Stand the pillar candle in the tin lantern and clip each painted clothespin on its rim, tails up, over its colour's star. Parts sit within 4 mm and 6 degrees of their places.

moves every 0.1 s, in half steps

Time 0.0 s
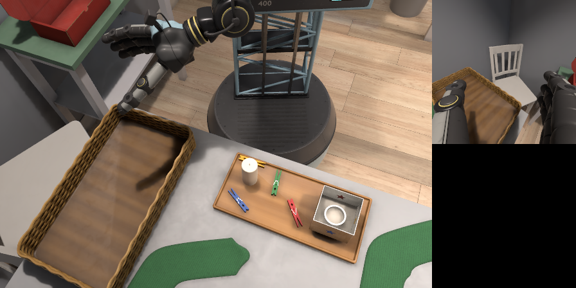C560 R433652383409535478477501597152t500408676i530590678m500590678r470590678e503521441

hold
Ri500503499r500503499
Ri500513494r500513494
Ri500520490r500520490
Ri500528483r500528483
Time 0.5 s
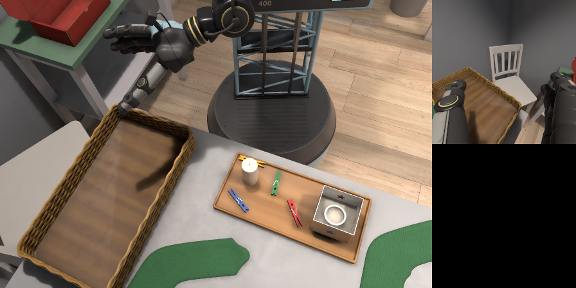C560 R433652383409535478477501597152t500408676i530606671m500590678r470606671e503521441

Ri500522485r500522485
Ri500512491r500512491
Ri500506495r500506495
Ri500503497r500503497
hold
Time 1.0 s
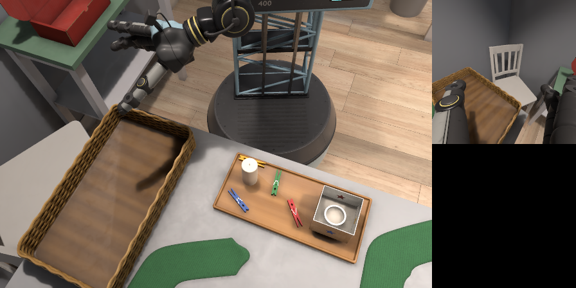C560 R433652383409535478477501597152t500407676i530623659m500590678r470623659e503521441

R504502500502498498500t500504500i500502498m500497500r500502498
R510504498504496498500t500507500m500493500
R522506493506494494500t500510500m500490500
R531510488510488490500t500510500m500490500
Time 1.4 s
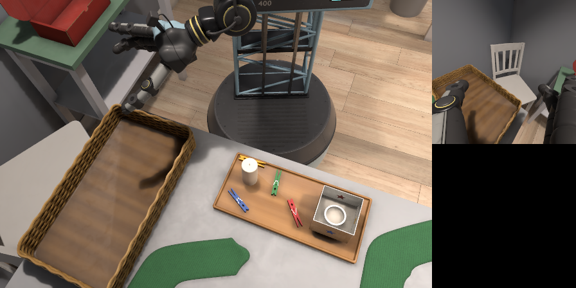C560 R434653382410537477475499597149t500413676i530622660m500585679r470622660e504520442

R539512488511484487500t500510499m500490499
R543514488513484487500t500508499m500490499
R543514484513484487500t500507499m500489499
R543514484513482487500t500506500m500489500
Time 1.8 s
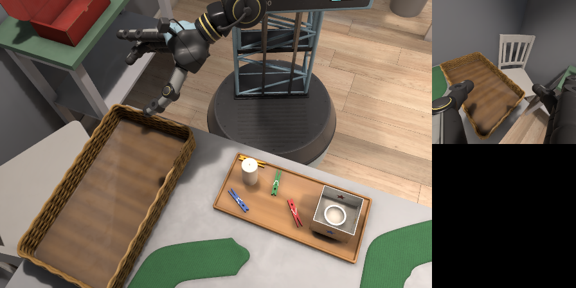C560 R444656379417548470463493592121t500425676i530622660m500570678r470622660e508518446

R541514486513482485500t500507500m500489500
R541516484513482485500t500508500m500489500
R543516482511482487500t500508500m500489500
R543516484511482487500t500509500m500489500
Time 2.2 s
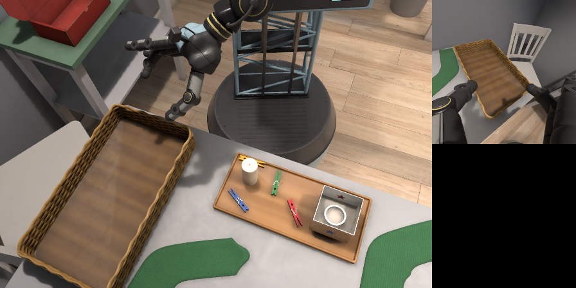C560 R454660375427559465450488586100t500433676i530622660m500556678r470622660e512516450

R541516486511480487500t500509500m500488498
R541516484509480488500t500509500m500488492
R541516484509480488500t500509500m500488488
R543516486509480488500t500509500m500495493
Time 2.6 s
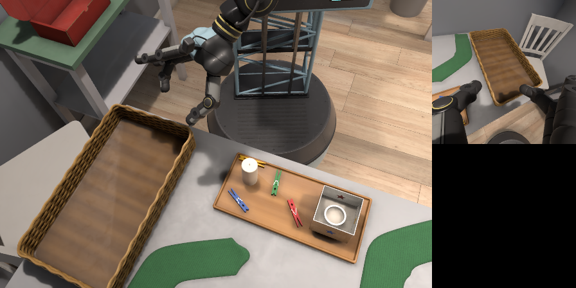C560 R462663372436566461438487577078t500441676i530622660m500542673r470622660e515515452

R543518488509478488500t500509500m500496493
R541518488510478490500t500510496m500497494
R541518486508478490500t500511491
R543520486507478488500t500511486
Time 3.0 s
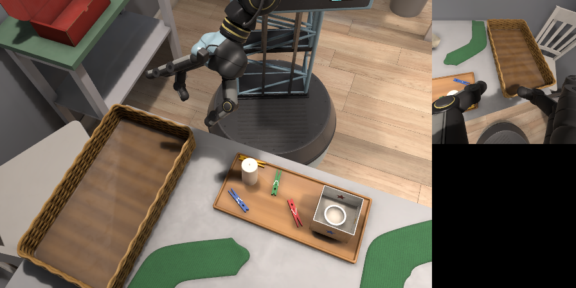C560 R472667369449574456425487565060t500452674i530622660m500535663r470622660e515514453

R543520486507478488500t500510491m500497499
R541520484506478490500t500510499i500499500m500487495r500499500
R541520484506478490500t500498499i500503497m500501500r500503497e482504493
R541522486506478490500t500499496m500503501
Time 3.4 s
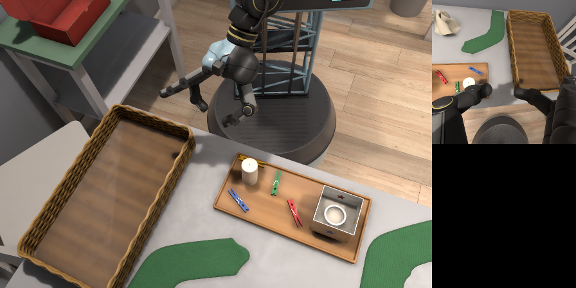C560 R483673365464580453414491550040t500465665i530619662m500528659r470619662e513515452

R539522486506478490500i500505496m500508502r500505496
R541524484504478490500i500505496r500505496
R541526484504478490500t500499499i500504496r500504496
R537526486504480490500i500502498r500502498
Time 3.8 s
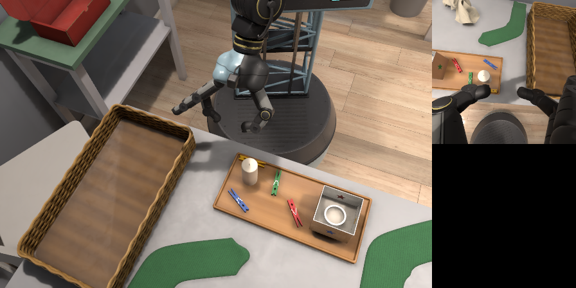C560 R492678361478584451406495534050t500463660i530623658m500536661r470623658e508517448

R533526488502482490500i500502498r500502498
R524524491500486494500i500504496r500504496
R514520493500492496500
R508516496500496496500
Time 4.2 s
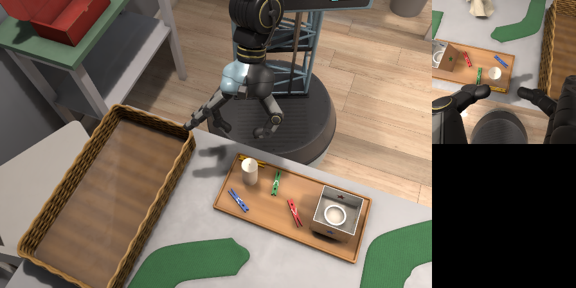C560 R498684359487586450403499525050t500463660i530622659m500536661r470622659e501520444

R504508500500498498500
hold
R502500500
hold
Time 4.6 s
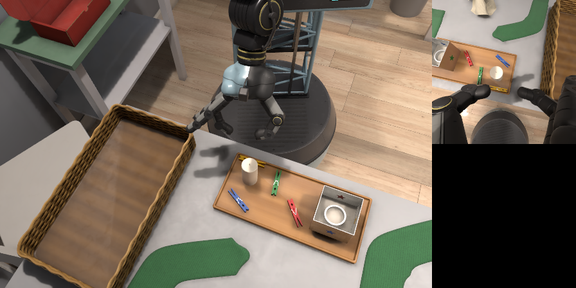C560 R499685359488586450403500524050t500463660i530622659m500536661r470622659e499521443

hold
R502510492
R505526480
R509538470
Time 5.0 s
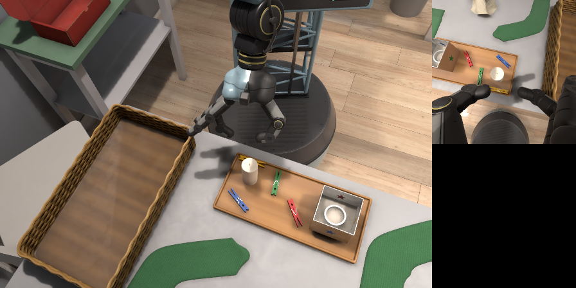C560 R499688357488586450403500524050t500463660i530622659m500536661r470622659e496523439

R514542465
R514542465
R508542468
R501540474
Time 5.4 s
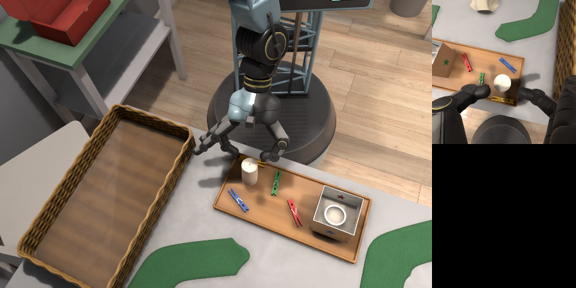C560 R502697349488586450403500524050t500463660i530622659m500536661r470622659e491531426

R497536478
R497530482
R497522486
R498512494
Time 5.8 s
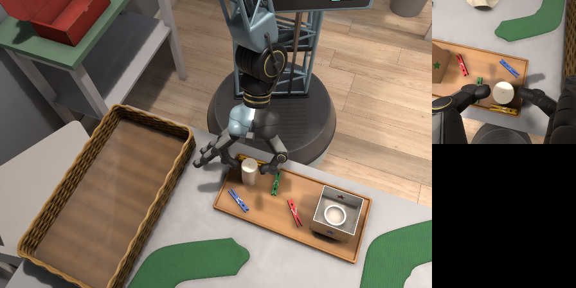C560 R501704345488586450403500524050t500463660i530622659m500536661r470622659e486538419

hold
R500500500
hold
Rt500500499i500502498m500499499r500503498
Rt500504498m500496499
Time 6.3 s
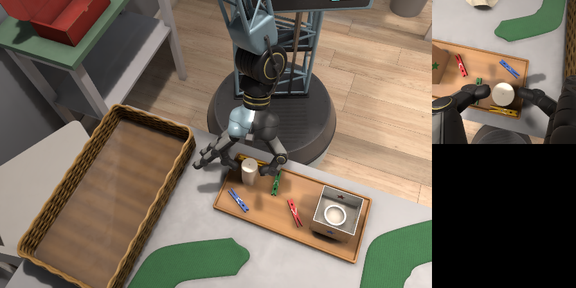C560 R501705345488586450403500524050t500463659i530622659m500536661r470623659e486538418

Rt500505498m500495499
Rt500504499i500503497m500495500
Rm500495500
Rt500503500m500495500
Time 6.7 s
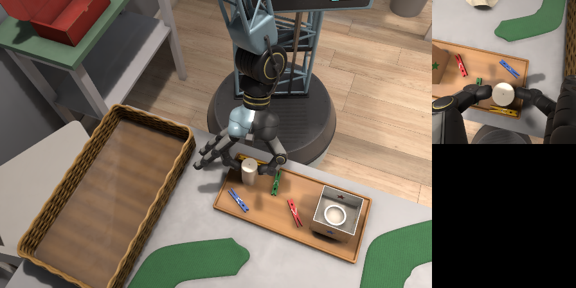C560 R501705345488586450403500524040t500467658i530621661m500530660r470625657e486538418

Rt500506500m500495500
Rt500502500m500495500
Rm500497498r500499501
Rt500503498i500501499m500493496r500494505
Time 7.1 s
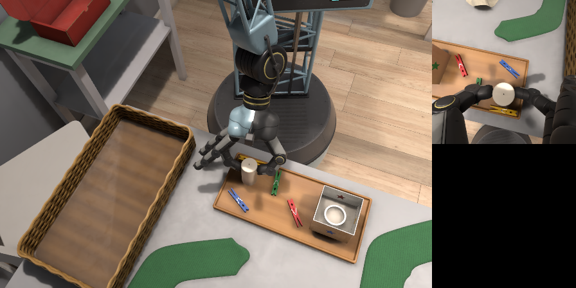C560 R501704345488586450403500524036t500468658i530620661m500528661r470625657e486538418

Rt500506497i500496503m500490495r500493506
Ri500493505r500492506
Rt500507498i500493505r500492506
R500490500t500506498i500496503m500490497r500492506
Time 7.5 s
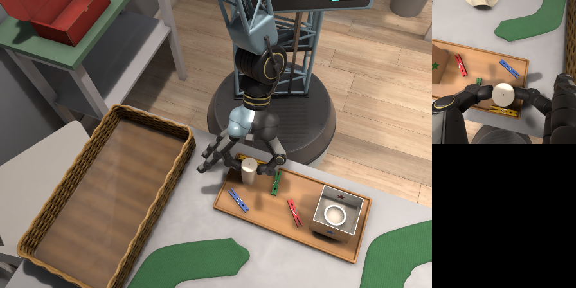C560 R501705345488586450403500524034t500469657i530609669m500527659r470616664e486539418

R502476500r500492505
R508456498500498500500i500501499r500492505e532464537
R514432491500496500500m500490496r500492505e555448551
R525420485502494500500r500492505e579442552
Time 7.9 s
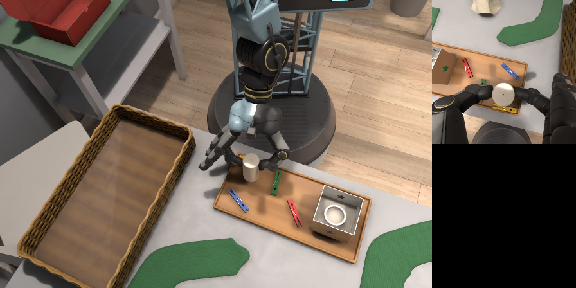C560 R502698344488586450403500523034t500469658i530607671m500527660r470607670e493531425

R541422476502492500500r500492505e590448546
R551438470500490500500r500492504e584462530
R551456472500490500500e565478517
R551468472500490500500e554486507
